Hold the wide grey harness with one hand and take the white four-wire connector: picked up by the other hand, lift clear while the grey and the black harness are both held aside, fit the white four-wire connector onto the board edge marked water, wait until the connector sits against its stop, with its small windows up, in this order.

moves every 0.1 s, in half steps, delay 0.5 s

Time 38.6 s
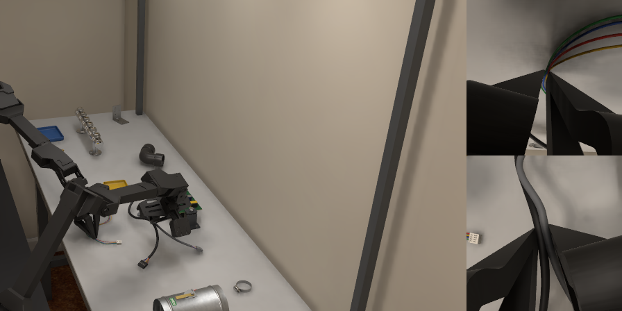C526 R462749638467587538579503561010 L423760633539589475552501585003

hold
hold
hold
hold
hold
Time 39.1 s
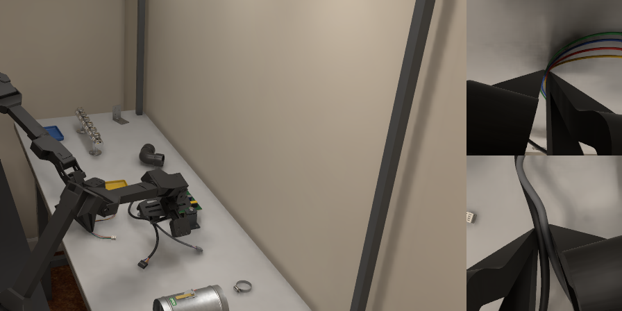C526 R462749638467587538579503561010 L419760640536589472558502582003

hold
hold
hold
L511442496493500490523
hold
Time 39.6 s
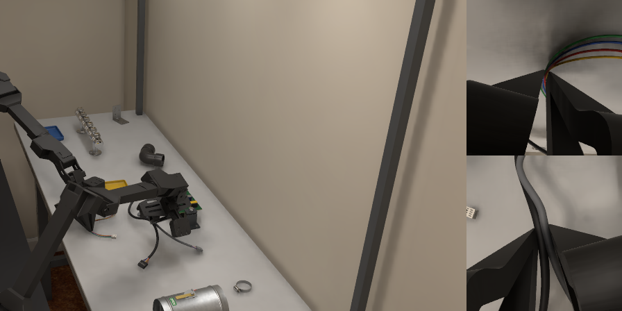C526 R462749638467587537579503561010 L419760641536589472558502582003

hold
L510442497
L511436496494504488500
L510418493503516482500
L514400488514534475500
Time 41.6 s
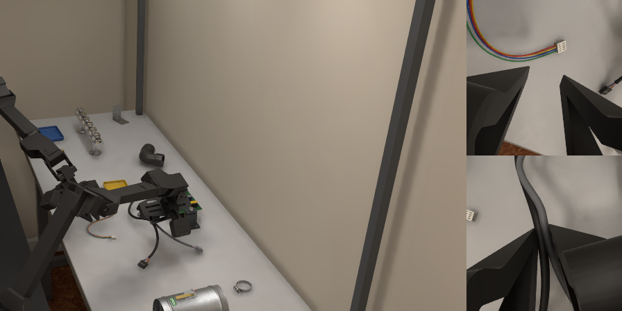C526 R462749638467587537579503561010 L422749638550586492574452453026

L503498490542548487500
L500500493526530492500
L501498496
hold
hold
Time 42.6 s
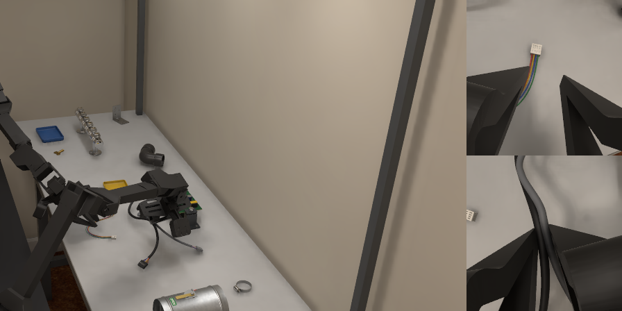C526 R462749638467587537579503561010 L424750635565576503501503400026

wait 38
L504490495
L514492501498500496500
L526496505498498496500
L540500510496494495500
L548502513495492494500
L545504514
L539504512496494495500
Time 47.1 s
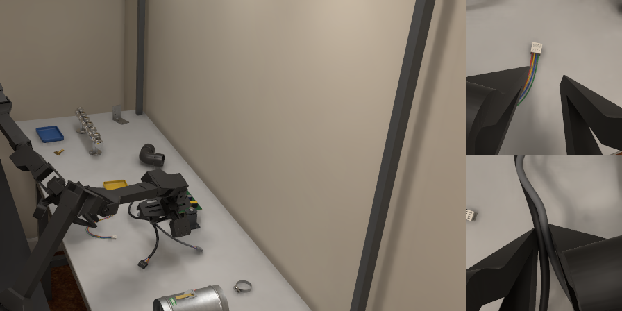C526 R462749638467587537579504561010 L424750635565576503501503400026

L532500507
L526496505
L520490503
hold
hold
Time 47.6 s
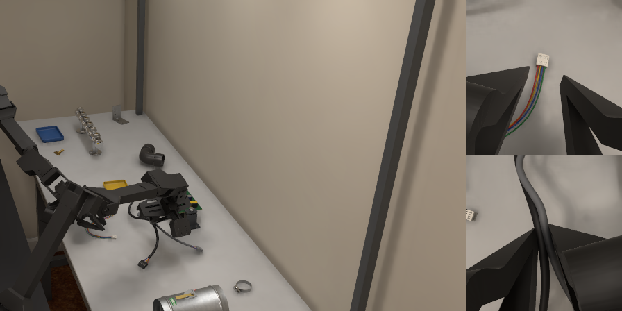C526 R462749638467587537579504561010 L429754638565576505504503400026

hold
hold
hold
hold
hold
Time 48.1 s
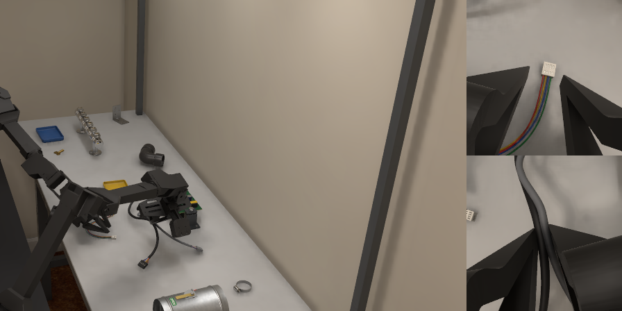C526 R462749638467587537579504561010 L432756639565576506506503400026

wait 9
L510482497
hold
hold
L514492495498498496500
L519500495
L520508493
L520510493
L519506495
L518500496
L515492496
hold
hold
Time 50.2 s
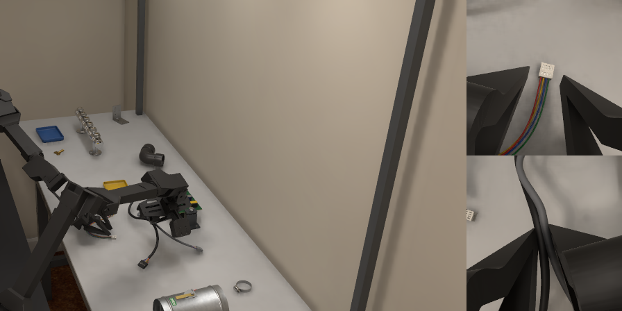C526 R462749638467587537579504561010 L433758638565576506506503400026

hold
hold
hold
hold
hold
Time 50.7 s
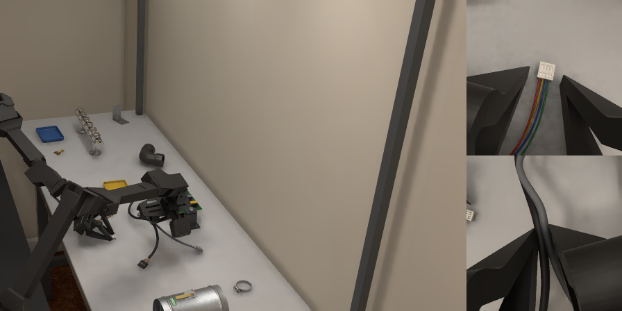C526 R462749638467587537579504561010 L434762638565576506506503400026

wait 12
L510484497496498495474
hold
hold
L508484499498500496500
L508478499
L510452497496500495500
L510420497495500494500
L512384501493496492500
L515346506490494490500
L522314514490490487500
L525302524488486486500
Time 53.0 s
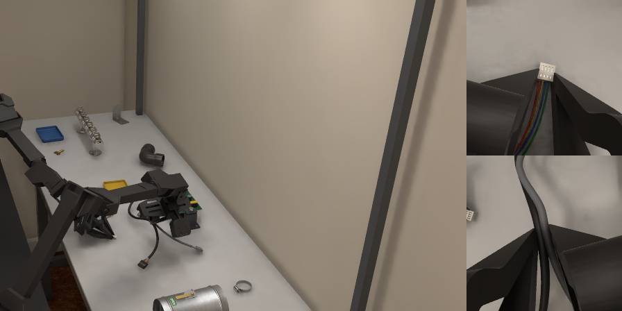C526 R462749638467587537579504561010 L435762638566575507507503400011

L528318546490480487500
L529342567488476489500
L531378591491472488500
L532408610493470490500
L531432621493470490500
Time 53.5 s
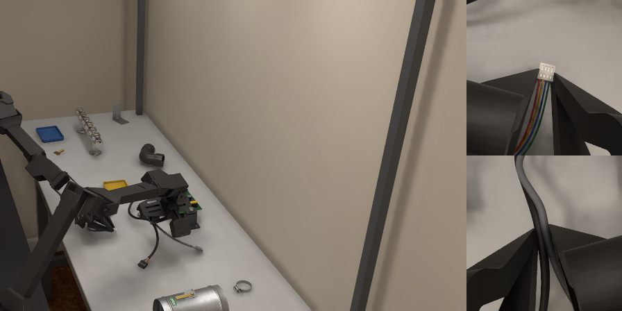C526 R462749638467587537579504561010 L435751640564576509510504401011

L530450629494470491500
L537466623496472492500
L545478612497476490500
L555494590498482493500
L559512568499486494500
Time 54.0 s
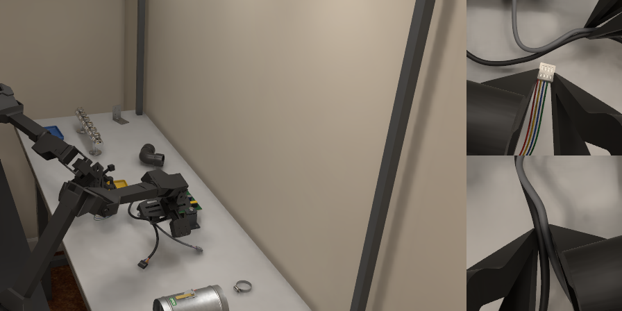C526 R462749638467587537579504561010 L439738651563575517524503403011

L559528548500490497500
L555532534
L545520527498496499500
L537510521500496497500
L526498515
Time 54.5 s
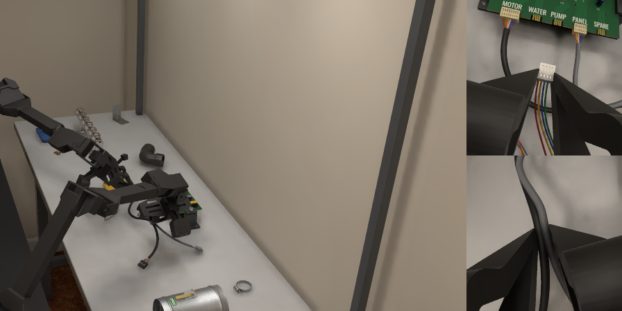C526 R462749638467587537579504561010 L447740674560575529541502409011

hold
hold
hold
hold
hold
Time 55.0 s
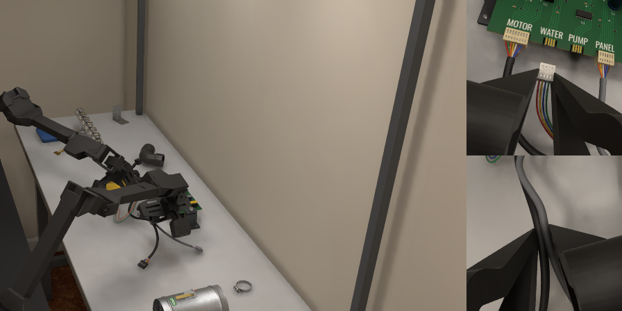C526 R462749638467587537579504561010 L455748680558575531544503410011

hold
hold
hold
hold
hold
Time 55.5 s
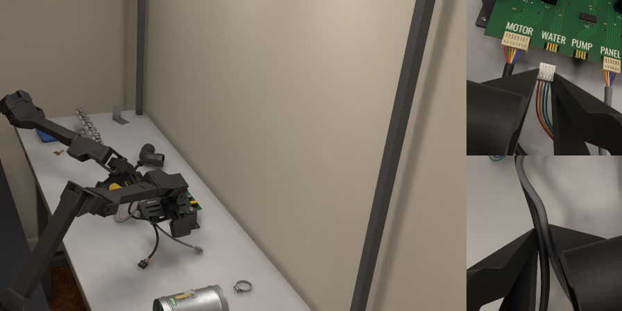C526 R462749638467587537579504561010 L456749681557575532545503411011

hold
hold
hold
hold
hold
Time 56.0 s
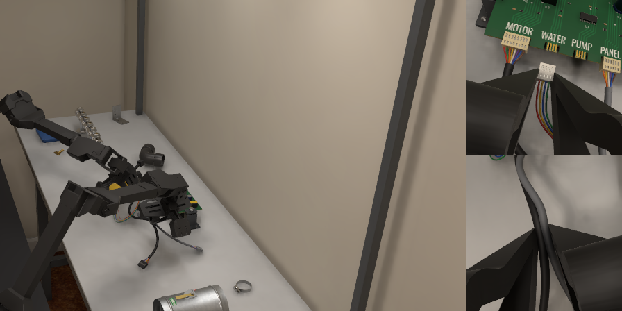C526 R462749638467587537579504561010 L456749681557575532545503411011

hold
hold
hold
hold
hold
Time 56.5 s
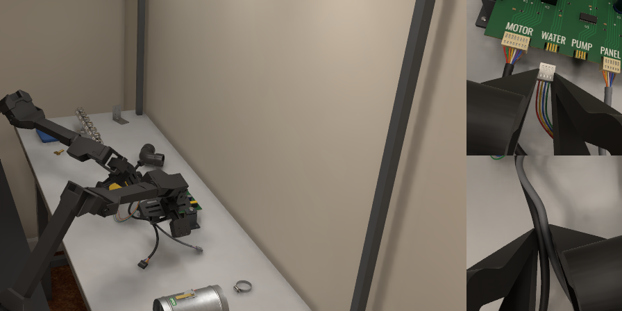C526 R462749638467587537579504561010 L456749681557575532545503411011

hold
hold
hold
hold
hold
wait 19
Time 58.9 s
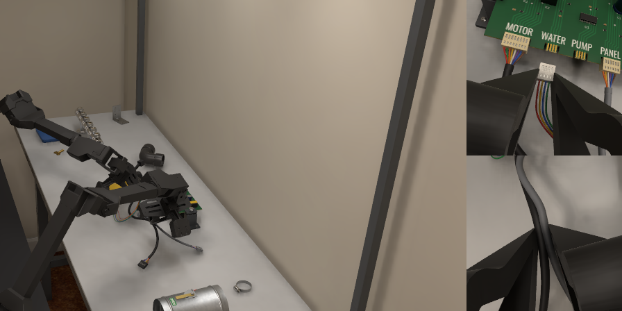C526 R462749638467587537579504561010 L456749681558575532545503411011

hold
R484472505506506495500 L510486500
R466472505509510494500 L513492500498502496500
R449470501510516493500 L517496501
R442458501513520492500 L519498502
R443462499513520492500 L519492505
R444474498512520494500 L520488507
R448484498509520494500 L520484507498500496500
R454490498509518494500 L517482508
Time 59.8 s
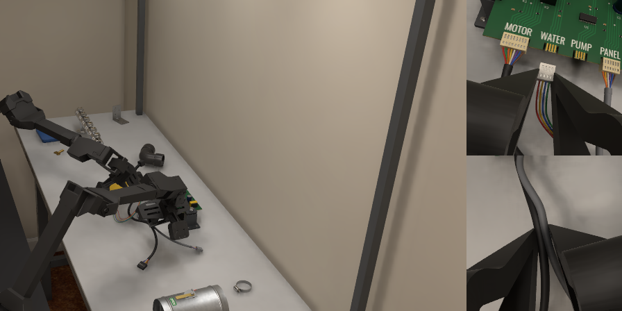C526 R460752637468587537580505559010 L456749681558575532545503411011

R466500499508512496500
R477508500505508496500
R490498503
R496488505 L508480503
hold
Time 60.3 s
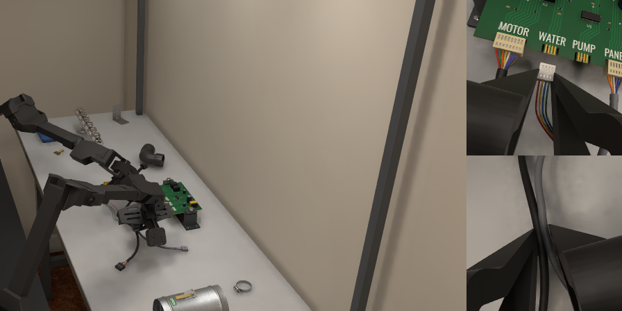C526 R450756636474587542587503548010 L459752681558576531544503410011

hold
hold
hold
hold
hold
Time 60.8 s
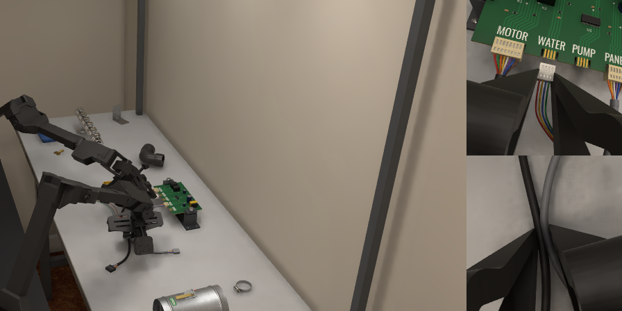C526 R445761635477587543590503543010 L459752682558576531544503410011

hold
hold
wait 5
L509480504
L511478506
L512478507
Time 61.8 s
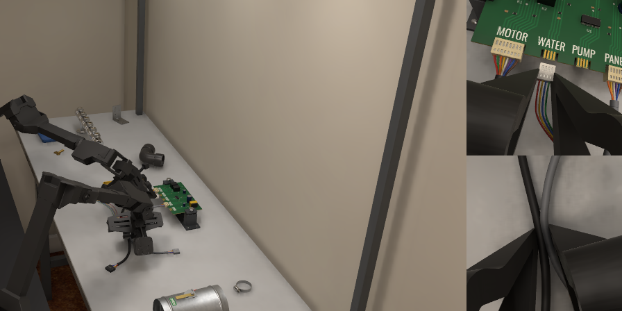C526 R445761635477587543590503543010 L459752682558576531544503410011

L514478508
L514478511501498496500
L515478516501496496500
L519478525
L521476531502496494500
L523474535500496493500
L524474538
L526472542502494491500
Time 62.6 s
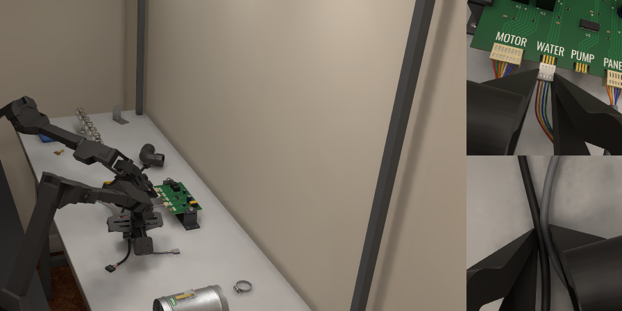C526 R445761635477587543590503543010 L460752682557576531544503410011

L526472545
L527470548
L527470553
L524470551503494492500
L522470550
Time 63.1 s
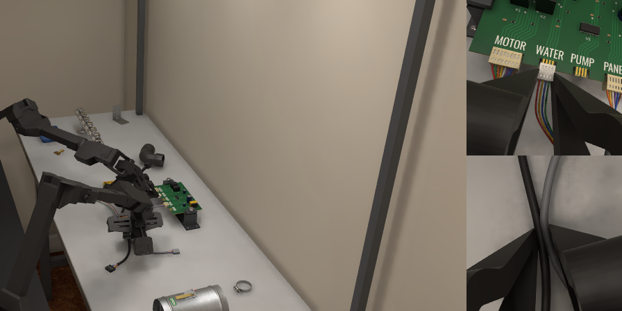C526 R445761635477587543590503543010 L461752683557576532545504411011

L518468539500494493500
L513468525500496493500
L509470514499498494500
L505472506
L506472505
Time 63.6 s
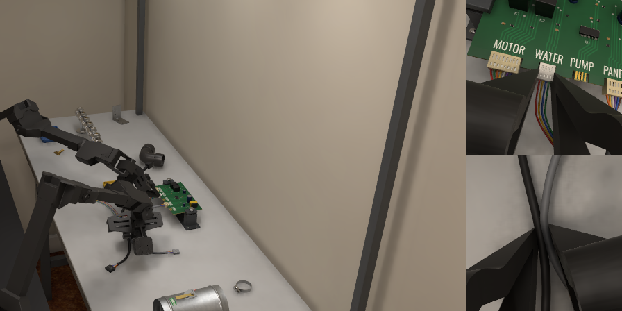C526 R445761635477587543590503543010 L462752683557576532545504411011

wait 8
L506472505
hold
hold
hold
hold
R499478504505498496520 L506472505498498496512
hold
hold
R504480505
R504476505 L504474501
R508456506508500496500 L500454497498500493500
R512430507509502494500 L492426491497500490500
R516402505 L477400487
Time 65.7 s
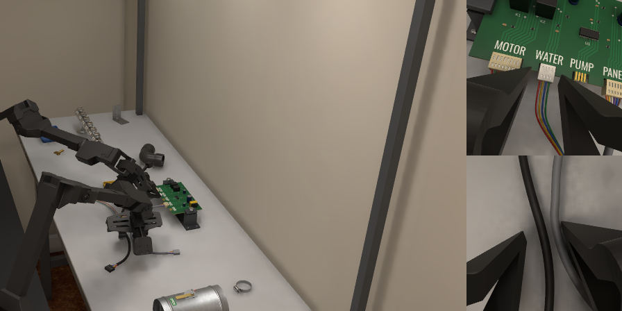C526 R445761635477587543590503543029 L462751683557576532545503411023

R519378502510502493500 L463366482495502486500
R508368489 L452340481
R494372468510500493500 L445338483
R483384449508500496500 L444350488
R474398438 L444364490496500489500
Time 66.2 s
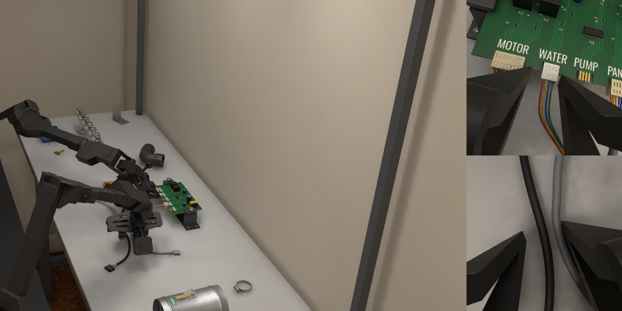C526 R445761634476587543590503543030 L461752683556576533546505411023

R474412438 L452378494
R477418445 L461390495
R479428454 L471406498
R483436462 L481420498
R488448473 L490430500
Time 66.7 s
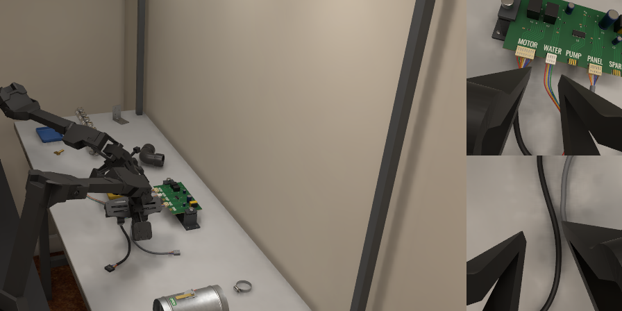C526 R443744628477587544590502543030 L451736681557576532545503411023

hold
hold
hold
R500468497
hold
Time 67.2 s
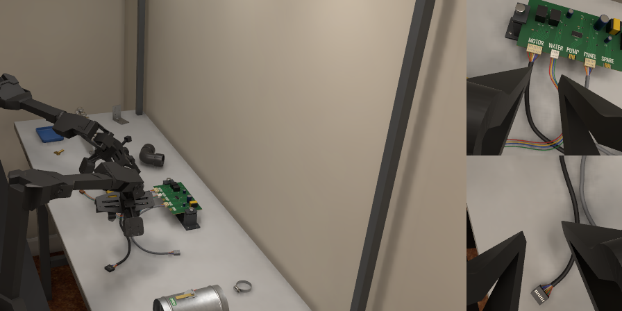C526 R440737620477587544590502543030 L446730680557576532545504411023

hold
hold
hold
hold
hold
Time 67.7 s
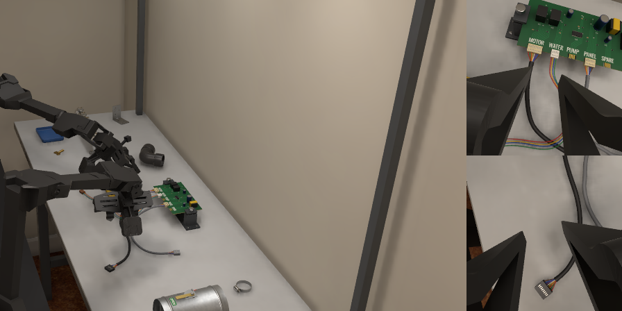C526 R439736619477587544590502543030 L446729680557576532545504411023

hold
hold
hold
hold
hold
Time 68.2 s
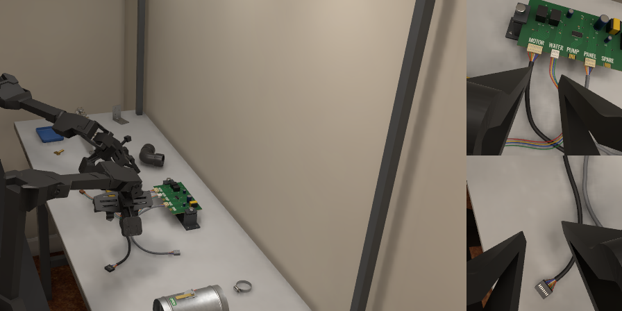C526 R439736619477587544590502543030 L446729680557576532545504411023

done
